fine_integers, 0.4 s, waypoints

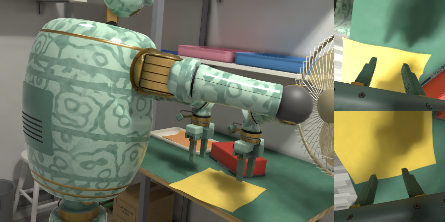R 432 -295 78, 0 1 -100, 100 5 0, 50. L 424 -97 81, 0 -1 -100, 100 6 0, 50. Base. Camera -527 -875 519, 69 69 -22, 72 -69 8
43225,-29547,7778,-21601,-22674,-94,4972,42362,-9738,8128,21511,22814,-115,5031,0,0,0

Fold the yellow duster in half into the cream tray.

43466,-30289,7930,-21427,-22834,-89,4972,41276,-11232,7965,21415,22912,-118,5031,0,2,-2
